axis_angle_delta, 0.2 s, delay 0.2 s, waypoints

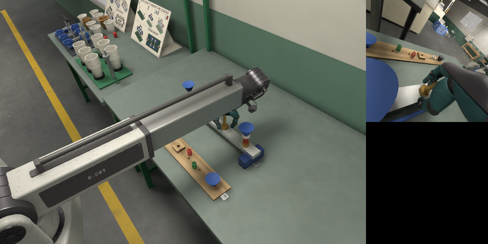R 705 260 81, 0 0 -100, -89 45 0, 36, tips 15 22 122, 24 73 123, 6 73 123, -9 32 78, -18 32 70. Base. Camera 396 -449 862, 14 71 -69, 94 -32 -13

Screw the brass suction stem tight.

position: 0.0 0.0 0.0; rotation: -0.08 0.19 0.98 3.6; gripper: 3.4; thumb: 0.0 0.2 0.0; index: 0.0 -0.4 0.0; middle: 0.0 -0.1 0.0; ring: 0.0 -0.1 -0.1; little: 0.0 0.0 0.0
base: 0.0 -0.1 0.0
